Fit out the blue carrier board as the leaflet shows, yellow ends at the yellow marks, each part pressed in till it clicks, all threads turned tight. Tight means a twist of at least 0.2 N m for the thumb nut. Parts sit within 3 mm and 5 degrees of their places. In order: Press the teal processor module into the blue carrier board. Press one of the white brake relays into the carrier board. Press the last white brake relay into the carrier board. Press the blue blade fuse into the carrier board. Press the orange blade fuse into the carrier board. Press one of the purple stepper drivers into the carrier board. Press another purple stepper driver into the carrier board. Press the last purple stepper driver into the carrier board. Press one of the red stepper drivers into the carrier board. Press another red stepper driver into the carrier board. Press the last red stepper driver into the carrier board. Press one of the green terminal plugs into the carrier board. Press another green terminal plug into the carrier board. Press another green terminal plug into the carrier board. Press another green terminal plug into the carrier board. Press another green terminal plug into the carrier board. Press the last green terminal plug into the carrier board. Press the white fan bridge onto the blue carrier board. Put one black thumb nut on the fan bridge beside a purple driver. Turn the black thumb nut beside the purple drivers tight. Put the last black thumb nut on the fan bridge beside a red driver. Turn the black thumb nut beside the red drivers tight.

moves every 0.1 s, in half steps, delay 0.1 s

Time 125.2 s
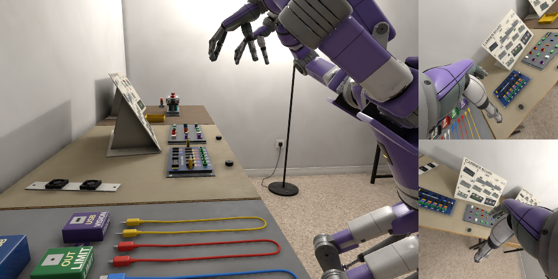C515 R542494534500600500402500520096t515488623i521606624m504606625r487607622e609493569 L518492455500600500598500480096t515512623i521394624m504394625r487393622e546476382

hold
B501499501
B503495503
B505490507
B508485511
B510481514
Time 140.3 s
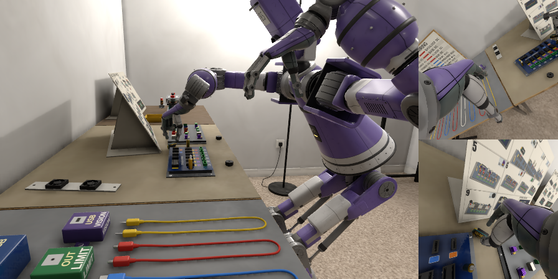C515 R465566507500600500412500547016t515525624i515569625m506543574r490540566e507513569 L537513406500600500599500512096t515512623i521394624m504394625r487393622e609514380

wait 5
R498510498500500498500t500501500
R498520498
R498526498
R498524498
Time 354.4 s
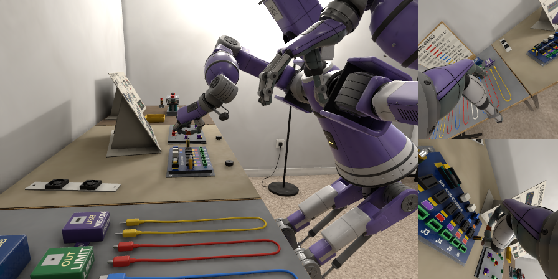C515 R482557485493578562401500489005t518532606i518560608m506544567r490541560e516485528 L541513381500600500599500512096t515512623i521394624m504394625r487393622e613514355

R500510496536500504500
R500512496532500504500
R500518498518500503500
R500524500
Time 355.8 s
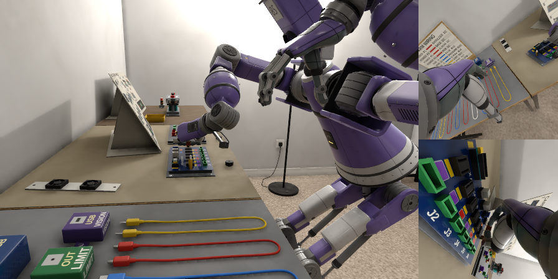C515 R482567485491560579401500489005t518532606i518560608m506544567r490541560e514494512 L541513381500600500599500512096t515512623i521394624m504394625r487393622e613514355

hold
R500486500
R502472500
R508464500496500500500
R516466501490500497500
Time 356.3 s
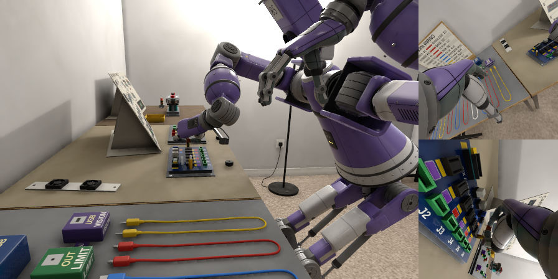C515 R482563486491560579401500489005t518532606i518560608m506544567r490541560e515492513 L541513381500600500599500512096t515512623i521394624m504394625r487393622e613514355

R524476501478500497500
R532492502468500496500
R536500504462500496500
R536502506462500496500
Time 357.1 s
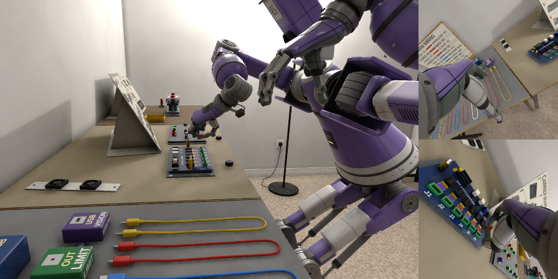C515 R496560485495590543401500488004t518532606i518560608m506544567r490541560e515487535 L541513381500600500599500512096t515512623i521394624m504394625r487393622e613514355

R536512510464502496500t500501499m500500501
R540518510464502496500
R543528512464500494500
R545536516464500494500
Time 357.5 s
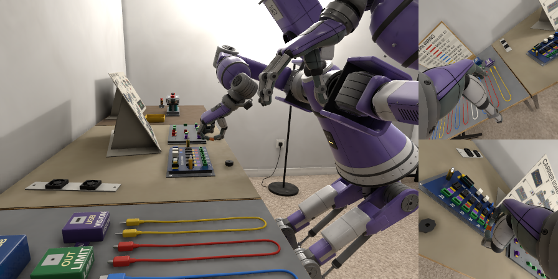C515 R504564486498598517401500489004t518532606i518560608m506544568r490541560e517491550 L541513381500600500599500512096t515512623i521394624m504394625r487393622e613514355

R537542514474500497500
R526544507484500497500
R512542503
R504538502498500500500e492520496
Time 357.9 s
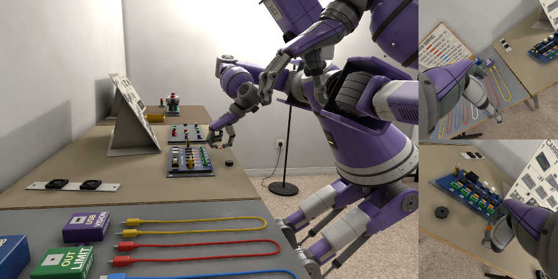C515 R511573488500600500401500489004t518532606i518560608m506544568r490541560e519500560 L541513381500600500599500512096t515512623i521394624m504394625r487393622e613514355

R500528502
R500516500
Ri500499500
R500502500t500499500i500501500
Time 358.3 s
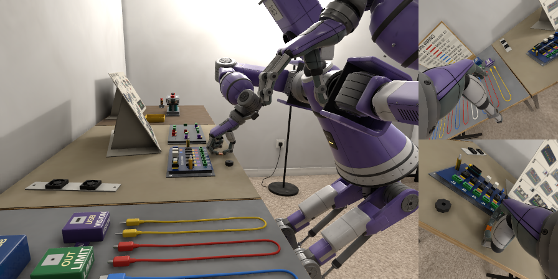C515 R511578488500600500401500489004t518532606i518560608m506544568r490541560e518504560 L541513381500600500599500512096t515512623i521394624m504394625r487393622e613514355

Rt500498500
Rt500497501i500502500
Rt500497500i500503500
Rt499494500i499507500m500500502r500500502
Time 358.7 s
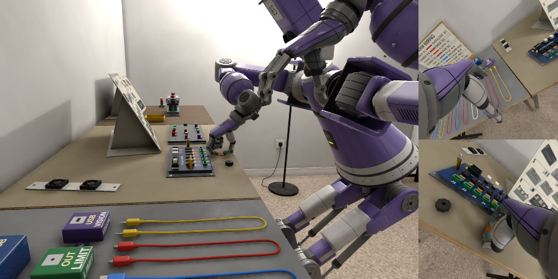C515 R511578488500600500401500489008t518530607i518562608m506544568r490541560e518504560 L541513381500600500599500512096t515512623i521394624m504394625r487393622e613514355

Rt499496500m500500504r500499504
Rt499497500m500500505r500499504
Rr500500503
Rm500500502r500500502
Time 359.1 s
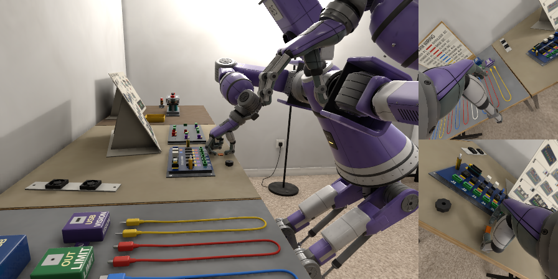C515 R511578488500600500401500489015t517525606i517568608m506544572r490540564e518504560 L541513381500600500599500512096t515512623i521394624m504394625r487393622e613514355

Rm500500501
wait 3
R500502500
hold
R500502500
hold
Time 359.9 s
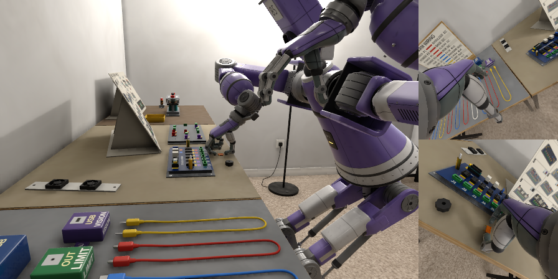C515 R511578488500600500401500489016t517525606i517568608m506544574r490540566e517504560 L541513381500600500599500512096t515512623i521394624m504394625r487393622e613514355

hold
Ri500500499
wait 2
R500500500500490500500i499501500
R500502502500482500500
R500502502500486500500
R500504500
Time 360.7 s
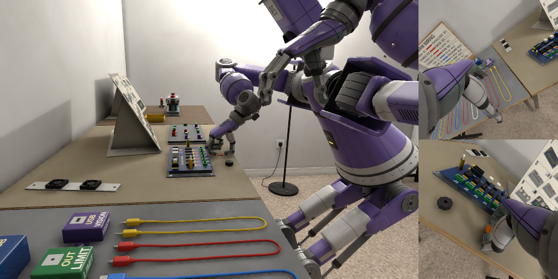C515 R511578488500600500402500482016t517525606i517568607m506544574r490540566e518504562 L541513381500600500599500512096t515512623i521394624m504394625r487393622e613514355

Ri499500501
R500504500
hold
Rt500505500i500496500
hold
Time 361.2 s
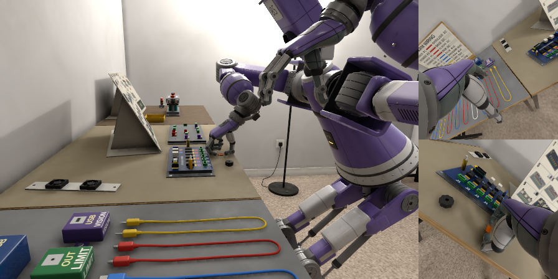C515 R511579488499600500402499480015t517525606i517568607m506544574r490540566e519504562 L541513381500600500599500512096t515512623i521394624m504394625r487393622e613514355

Ri501495500
Ri501496501
Ri500496501
Rt500502500i500496500
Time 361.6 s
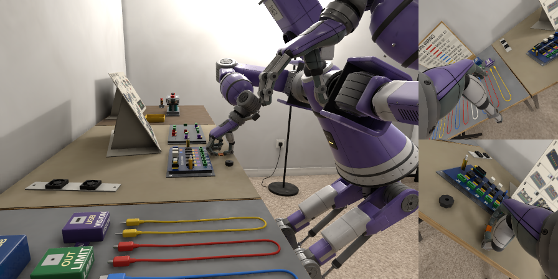C515 R511579488500600500402500480008t517530606i518563607m506544574r490540566e519504562 L541513381500600500599500512096t515512623i521394624m504394625r487393622e613514355

Rt500503500i500495500
Ri500500501
Rt501501499i500499499
Rt501502498i501497498m500500497r500500497
hold
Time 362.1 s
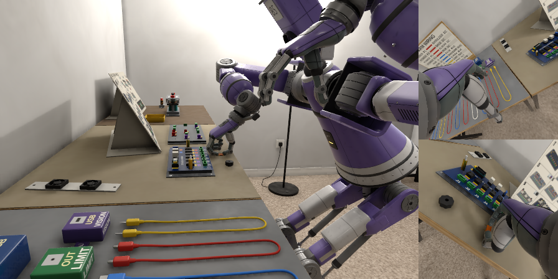C515 R511579488499600500402500480006t517531606i518561607m506544574r490540566e519504562 L541513381500600500599500512096t515512623i521394624m504394625r487393622e613514355

Rt500503499i500496499m500500497
Rm500500497r500500497
Rm500500497
Ri501496499m500500497r500500497
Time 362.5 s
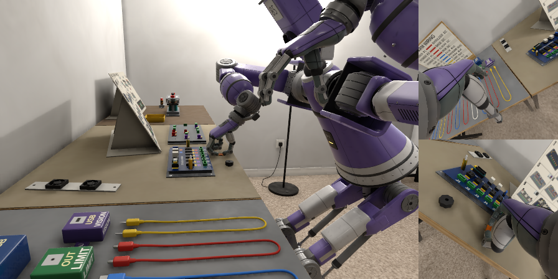C515 R511579488499600500402499480005t518532606i518561607m506544570r490540562e519504562 L541513381500600500599500512096t515512623i521394624m504394625r487393622e613514355

hold
Rm500500497r500501498
R500502500
R500496500
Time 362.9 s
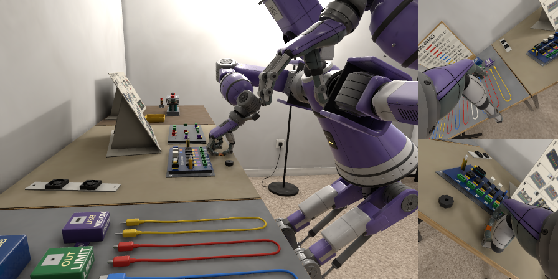C515 R511579488499600500402499480005t518532606i518561607m506544566r490541559e519504562 L541513381500600500599500512096t515512623i521394624m504394625r487393622e613514355

R500492500m500501499r500501499
R500488500
R500488500
R500490500
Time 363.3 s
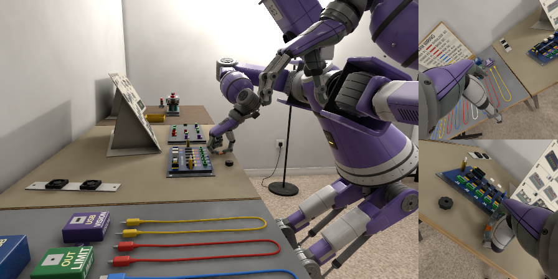C515 R511577488500600500402500480005t518532606i518561608m506545565r490542558e519503563 L541513381500600500599500512096t515512623i521394624m504394625r487393622e613514355

R500492500
hold
hold
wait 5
R500488500
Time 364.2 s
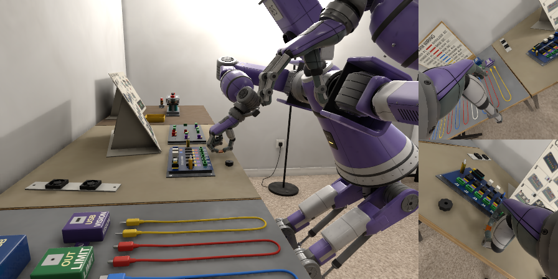C515 R511576488500600500402500480006t518532606i518561608m506545565r490542558e519502563 L541513381500600500599500512096t515512623i521394624m504394625r487393622e613514355

R500472500
R494456498504500500500
R486448495508502500500
R472456491518506503500
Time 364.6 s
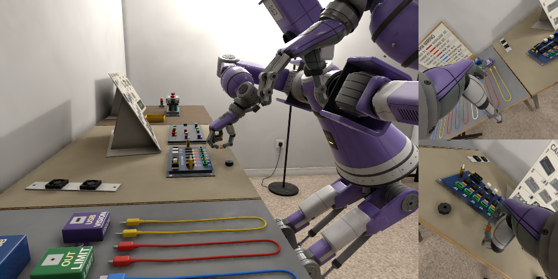C515 R511570488500600501402500480006t518532606i518561608m506545565r490542558e520499563 L541513381500600500599500512096t515512623i521394624m504394625r487393622e613514355

R463470488530508504500e486450431
R457478486536510506500e482456417
R457484488536510506500
R460490490536506506500
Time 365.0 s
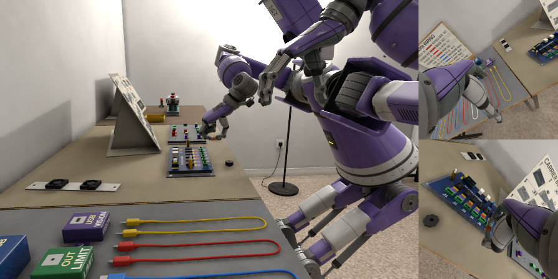C515 R502562486497597523401500486005t518532606i518561608m506545565r490542558e517488547 L541513381500600500599500512096t515512623i521394624m504394625r487393622e613514355

R464494492536502506500
R466496492538500506500
R466498492536500504500
R464500494538500504500
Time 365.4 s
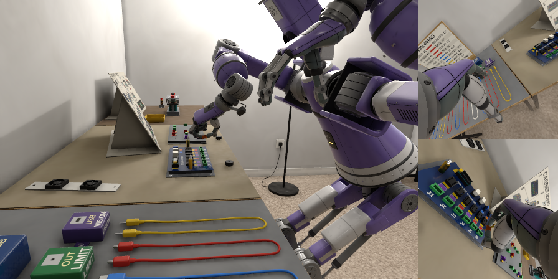C515 R495561486495589545401500488005t518532606i518561608m506545565r490542558e516486536 L541513381500600500599500512096t515512623i521394624m504394625r487393622e613514355

R466500494538500506500
R466500494538500506500
R466502496536500504500
R470510496530498504500
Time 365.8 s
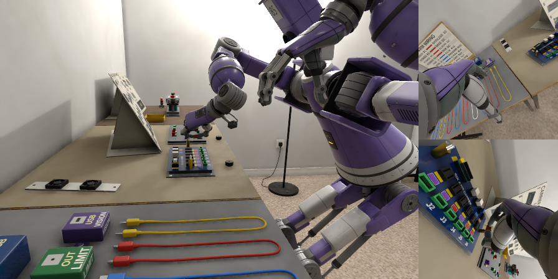C515 R488560485493573568401500489005t518532606i518561608m506545565r490542558e516487521 L541513381500600500599500512096t515512623i521394624m504394625r487393622e613514355

R476518497522498503500
R484522499514500503500
R492526502
R498524500
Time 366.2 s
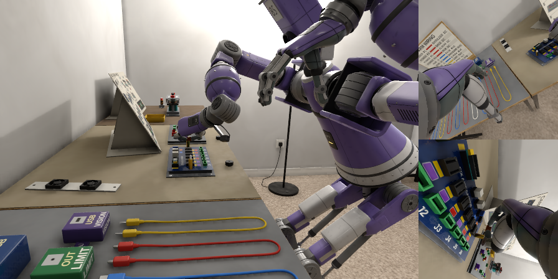C515 R482563485492559580401501489005t518532606i518561608m506545565r490542558e515492512 L541513381500600500599500512096t515512623i521394624m504394625r487393622e613514355

R500518500
R500510500
R500504500
hold
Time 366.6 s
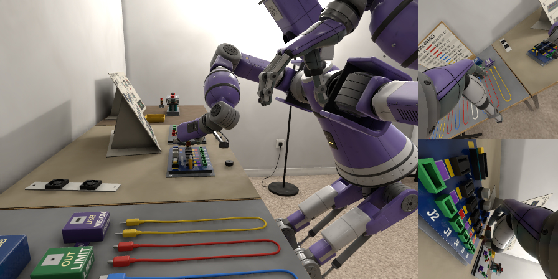C515 R482567485491559580401500489005t518532606i518561608m506545565r490542558e515494511 L541513381500600500599500512096t515512623i521394624m504394625r487393622e613514355

hold
hold
Rt500502499i501495497
hold
hold
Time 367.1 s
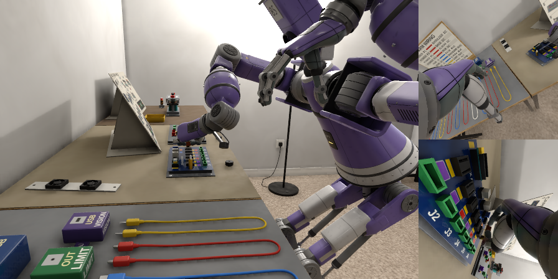C515 R482567485491560580401500489005t518532606i519561608m506545565r490542558e515494511 L541513381500600500599500512096t515512623i521394624m504394625r487393622e613514355

R500504504500494500500t500503498i501494497m500500499r500501499
R502508506500490500500t500504498
R502508504m500500498r500501498
R500508502
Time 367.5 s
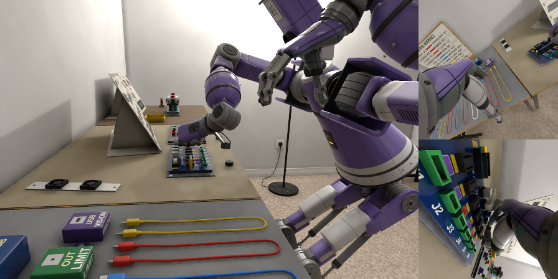C515 R482568486488559579401500485005t518532607i519561607m506545564r489543557e515493512 L541513381500600500599500512096t515512623i521394624m504394625r487393622e613514355

R500508500
hold
R500502500
R500502500
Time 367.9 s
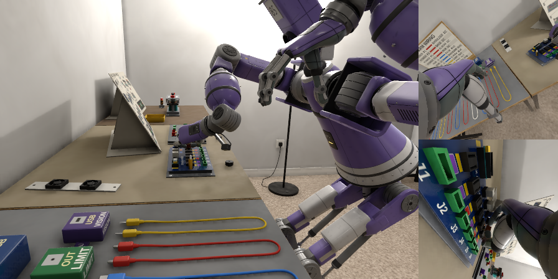C515 R482569486488560579401500484005t518532607i519561607m506545563r489543556e514494512 L541513381500600500599500512096t515512623i521394624m504394625r487393622e613514355

R500502498
R500502496
R500502494
R500502494
